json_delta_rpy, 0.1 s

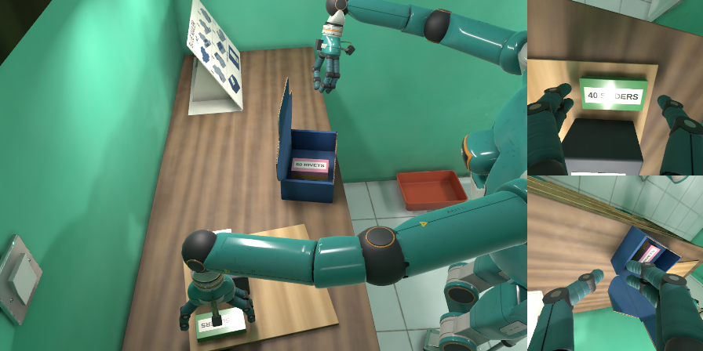R 603 -244 169, 5 46 -89, -70 65 30, 32, tips 0 -25 145, 12 24 146, -12 23 147. L 602 501 49, 2 -1 -100, 84 54 1, 122, tips 0 70 145, 12 -69 147, -12 -68 146. Base. Camera 284 903 907, 31 -67 -68, -93 -37 -6

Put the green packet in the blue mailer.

{"left": {"position": {"x": 0.2, "y": -0.2, "z": -6.2}, "grip": 0.85, "thumb": {"thumb_x": 0.0, "thumb_y": -3.4, "thumb_z": 0.0}, "index": {"index_x": 0.0, "index_y": 5.5, "index_z": 0.0}, "middle": {"middle_x": 0.0, "middle_y": 5.5, "middle_z": 0.0}}}
